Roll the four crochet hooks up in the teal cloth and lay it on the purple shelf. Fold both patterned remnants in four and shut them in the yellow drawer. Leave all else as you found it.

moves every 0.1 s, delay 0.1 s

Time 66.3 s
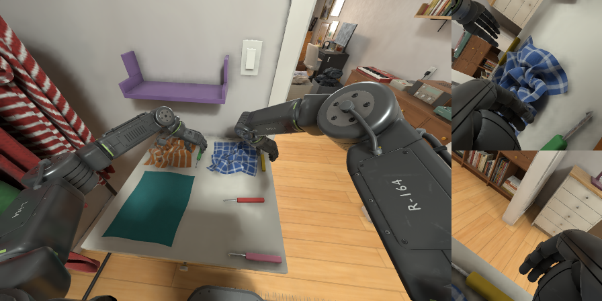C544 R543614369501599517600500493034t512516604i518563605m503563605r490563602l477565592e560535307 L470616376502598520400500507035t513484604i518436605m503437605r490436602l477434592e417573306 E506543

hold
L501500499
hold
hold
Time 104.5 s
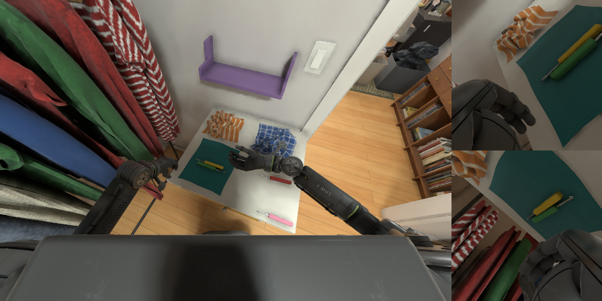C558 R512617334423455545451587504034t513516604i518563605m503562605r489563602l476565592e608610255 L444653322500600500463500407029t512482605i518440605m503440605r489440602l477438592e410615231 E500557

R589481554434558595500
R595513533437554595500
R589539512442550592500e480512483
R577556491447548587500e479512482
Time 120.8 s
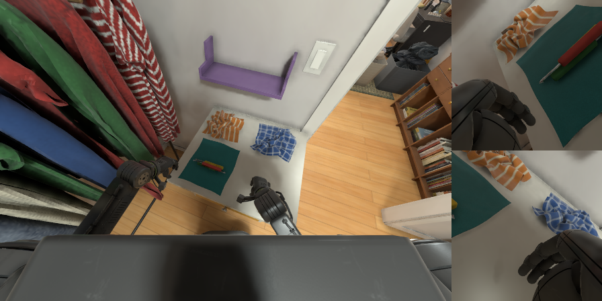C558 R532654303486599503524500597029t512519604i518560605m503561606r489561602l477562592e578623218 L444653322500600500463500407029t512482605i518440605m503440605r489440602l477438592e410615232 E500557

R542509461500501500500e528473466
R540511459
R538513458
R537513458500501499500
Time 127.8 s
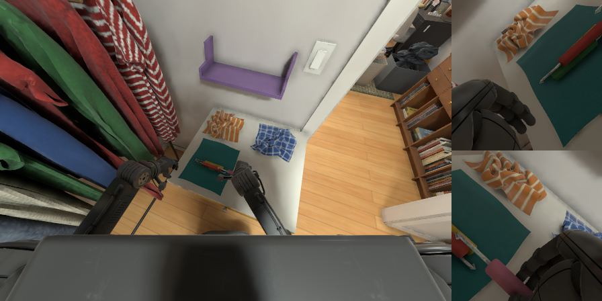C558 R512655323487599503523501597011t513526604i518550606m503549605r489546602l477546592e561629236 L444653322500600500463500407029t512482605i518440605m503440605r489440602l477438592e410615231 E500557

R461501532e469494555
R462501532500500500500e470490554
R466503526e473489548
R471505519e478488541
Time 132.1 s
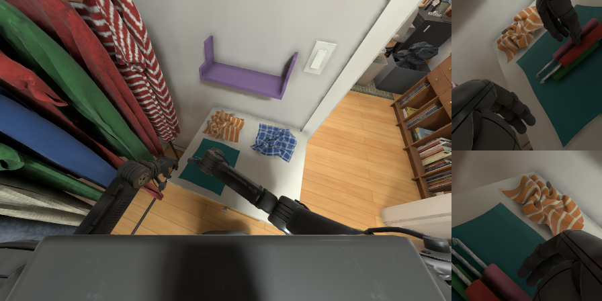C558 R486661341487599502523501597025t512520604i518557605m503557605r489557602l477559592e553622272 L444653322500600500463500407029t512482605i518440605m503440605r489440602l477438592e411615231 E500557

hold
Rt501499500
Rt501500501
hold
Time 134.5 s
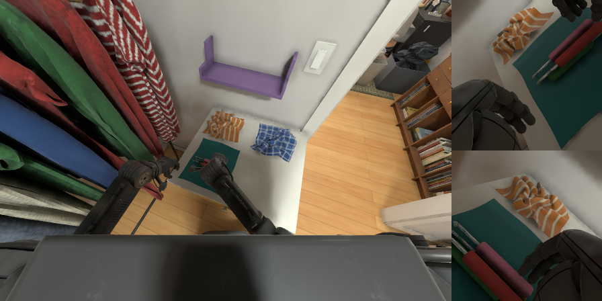C558 R491654329490599504520498598029t513518604i518560605m503560605r489561602l477562592e547628250 L446655322500600500459500409029t512482605i518440605m503439605r489439602l477438592e410615232 E500557

R513507466504487491500 L514514502500514500500
R508514465500490494500e503501481 L513515502500514500500
R502521465496494497500 L513515502500514500500
R497523469493497499500 L512513501500512500500
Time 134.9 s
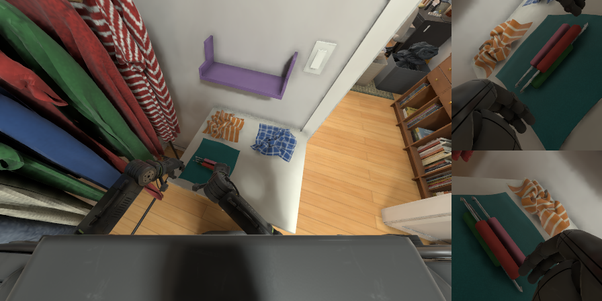C558 R494656318499600508505493600029t513518605i518560605m503561605r489561602l477562592e556629243 L449660323500600500444500417029t512482605i518439605m503439605r489439602l477438592e409614237 E500557

R496519475494499500500 L509510500500510500500
R498512485496500500500 L506506500
L504503499
R502503497
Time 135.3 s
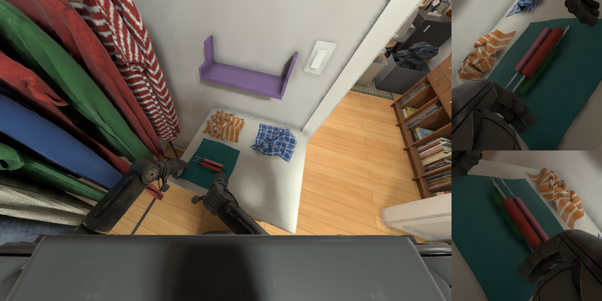C558 R493663309500600501502499600029t513518605i518560605m503561605r489561602l477562592e556629237 L452663324500600500435500424029t512482605i518439605m503439605r489439602l477438592e408614240 E500557

hold
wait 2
R502503500t500502500i500501500r500497500l500498500 L503503500t500498500m500501500r500503500l500503500
R502506501t500507499i500498500m500499500 L503505501t500493499i500502500m500502500
R502509502t500502500i500499500m500498500 L504508502t500498500r500502500l500502500
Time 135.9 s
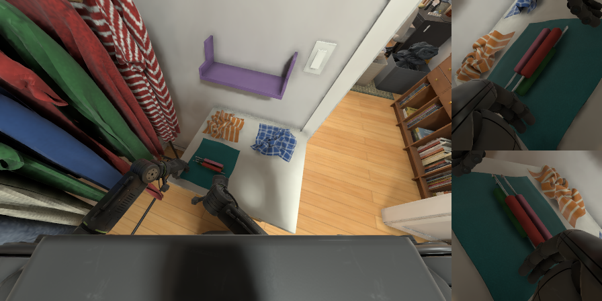C558 R493663308500600500503500600029t513519605i518560605m503561605r489561602l477562592e556629237 L452663324500600500434501425029t513481605i518439605m503439605r489439602l477438592e408614240 E500557

R503511502t500503499m500499500l500499500 L504510503t500496499r500501500
R502510501t500507499i500497500m500498500 L504510502t500502500i500502500m500501500
R502509500t499500500i500501500m501500500 L503509500m500501500
R502507500t500504499i500498500m500498500 L502507499t500502500
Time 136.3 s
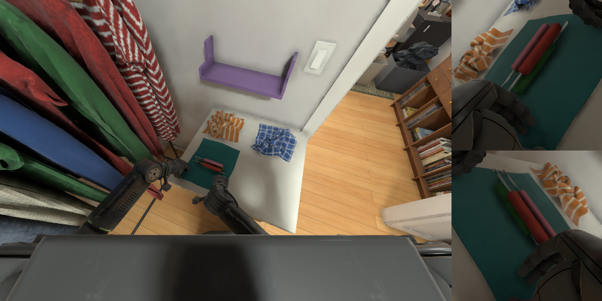C558 R494667309500600500503500600020t513526604i518558605m503559605r489558602l477560592e556629237 L453667325500600500434501425023t513478604i518442605m503442605r489442602l477440592e410615241 E500557

R502505499t500495501i500499500m500499500 L502505498
Ri500499500
hold
hold
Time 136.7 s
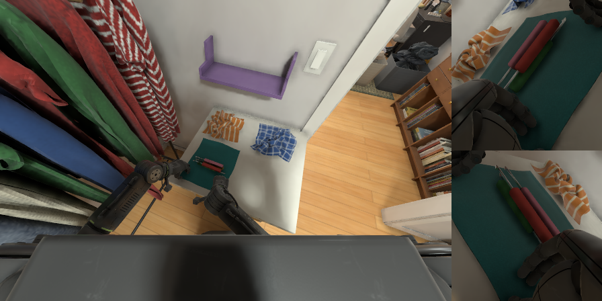C558 R494668309500600500503500600022t513523604i518557605m503558605r489558602l477560592e556629237 L453668325500600500434501425024t512479604i518443605m503442605r489442602l477440592e410615241 E500557

Rt500503500i500498500m500498500r500496500l500497500 L502501499t500498500i500502500m500503500r500502500l500503500
R501501500t500505500i500496500m500496500r500494500l500495500 L503501500t500496500i500504500m500505500r500505500l500505500
R502501501t500505500m500495500r500494500l500495500 Li500504500m500505500l500505500
R502501502t500505500i500496500m500495500r500494500l500494500 L503500501t500496500i500504500m500505500r500505500l500505500
R502501502t500504500i500496500m500495500r500494500l500494500 L503500501t500497500i500504500m500505500r500505500l500505500
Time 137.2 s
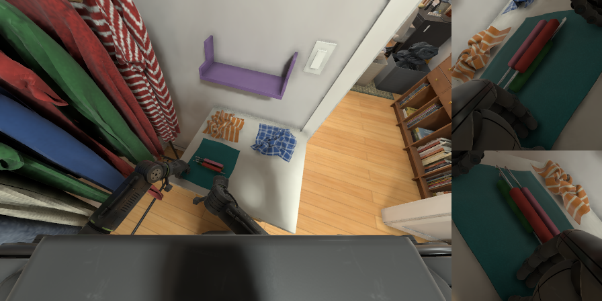C558 R494668310500600500503500600016t513525605i518554605m503554605r489553602l476556592e556629237 L453668326500600500434501425017t513476604i518446605m503446605r489446602l477444592e411615242 E500557

R502501502t500505500i500496500m500495500r500494500l501494500 L504500501t500496500i500504500m500505500r500505500l500505500
R502501502t500505500i500496500m500495500r500494500l501494500 L504501501t500496500i500505500m500506500r500505500l500505500
R502501502t500505500i500496500m500495500r500494500l500494500 L504501501t500496500i500505500m500506500r500505500l500505500
R502501502t500505500i500496500m500495500r500494499l500494500 L504501501t500496500i500505500m500506500r500505500l500505500
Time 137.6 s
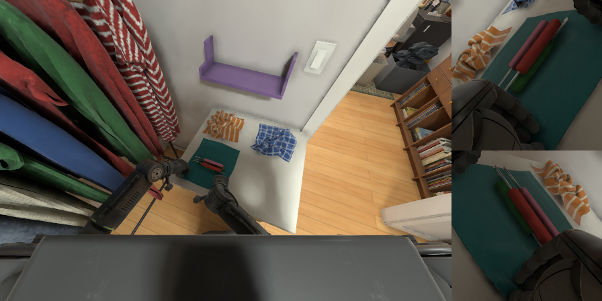C558 R494668311500600500503500600006t513531605i518550605m503548605r489546603l477549592e556629238 L454668326500600500434501425008t513472604i518451605m503452606r489452602l477450592e411616242 E500557

Rt500505500i500495500m500495500r500494499l500494500 Lt500496500i500505500m500506499r500505500l500506500
Rt500505500i500495500m500495500l500495500 Lt500496500i500505499m500506499r500505500l500506500
Rt500506500i500495500m500495500 Lt500496500i500505499r500505500
Ri500494499m500495500 Lt500496500i500505499r500504500l501503500
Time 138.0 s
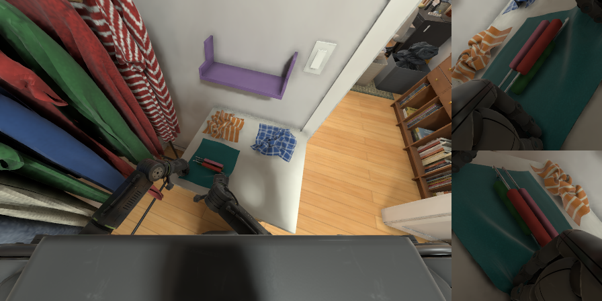C558 R494668311500600500503500600000t513535605i518545606m503543606r489539602l476541592e556629238 L454668327500600500434500425000t513467604i518457605m503460605r489458602l476457592e411616243 E500557

Rt499506499i500493498 Lt500495500
Rt500511496i499493497m501495498 Lt500494500
Rt502521492i498489495m501494496 Lt500492499
Rt504527488i498485494m501493496 Lt501488496i498508497m501503499
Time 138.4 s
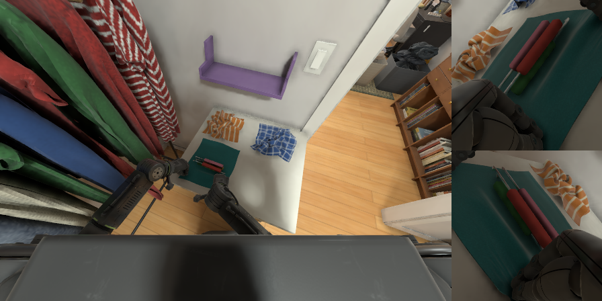C558 R494668311500600500503500600000t512537605i518543606m503539606r489538602l476540592e556629238 L454668327500600500434501425000t513466606i519459605m503461605r489461602l477460592e411616243 E500557

Lt502478492i498512495m501506498
Lt503473488i497515493m501508496
Ri500483493
hold
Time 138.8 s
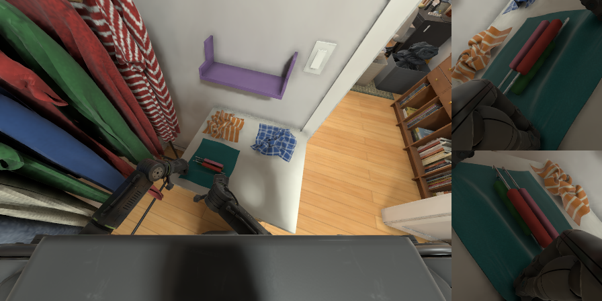C558 R494668311500600500503500600000t511541604i516544606m502538605r489538602l476540592e556629238 L454668327500600500434501425000t511464605i516458605m504462606r489462602l477460592e411616243 E500557

hold
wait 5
L502499499
R501499499 L502498499
L502498499
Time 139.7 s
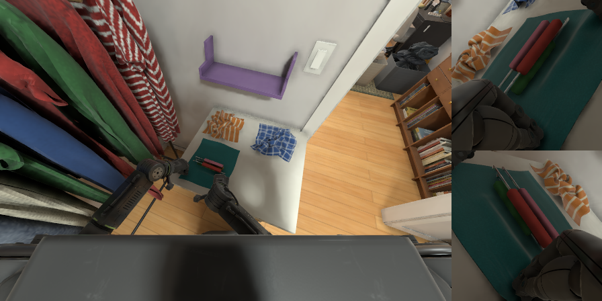C558 R494668311500600500503500600000t511541604i517543606m502538605r489538602l476540592e556629238 L454668327500600500434501425000t512461605i519459605m504462606r489462602l477460592e411616243 E500557

R501498499 L502498499
hold
hold
Lt500502500i498499500m499496500r500496500l500496500
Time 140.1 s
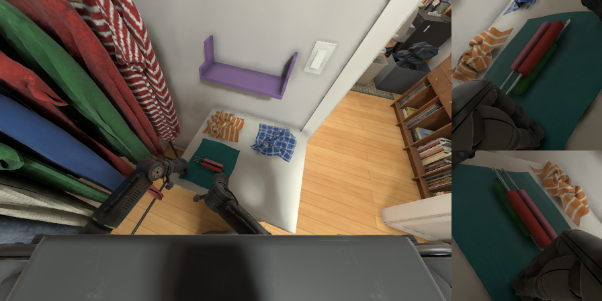C558 R494667311500600500503500600000t511541604i517543606m502538605r489538602l476540592e556629238 L454667327500600500434501425000t512461605i519459605m504462606r489462602l477460592e411616243 E500557

Li499499500
Rt502497500i501498499m501504500r500504500l500503500 Lt499502499i499499500m498497500r500497500
R502501499t502496500l500504500 Lt499499499i500502500m499499500
Ri500498499 Lt500497498
